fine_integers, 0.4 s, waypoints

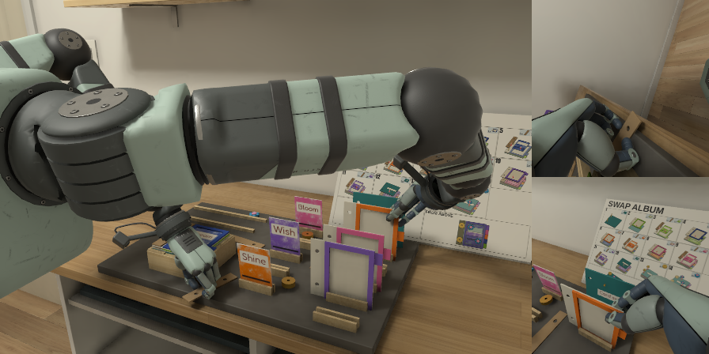R 590 -365 114, 1 65 -76, 100 0 1, 0, tips 13 32 105, 18 42 105, 3 43 105, -10 40 103. L 338 -94 17, 18 -8 -98, 34 94 -1, 9, tips 15 -24 90, 15 -54 92, 5 -36 59, -8 -34 52. Base. Camera -209 -526 470, 83 45 -33, 47 -88 -3
59031,-36498,11368,-18183,-18136,-6732,0,1292,3173,10486,1791,4167,10525,307,4294,10497,-1039,3993,10267,33781,-9430,1702,5026,29016,-679,886,1456,-2359,9044,1485,-5380,9177,501,-3630,5877,-818,-3360,5208,0,0,0

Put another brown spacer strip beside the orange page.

59060,-35804,16342,-18136,-18050,-6744,0,1315,4292,10165,1691,3767,10325,337,4098,10394,-1000,3839,10208,33821,-9371,1612,5027,29011,-653,0,1432,-2660,8910,1559,-4864,8993,501,-3630,5577,-818,-3360,5008,-5,-1,0
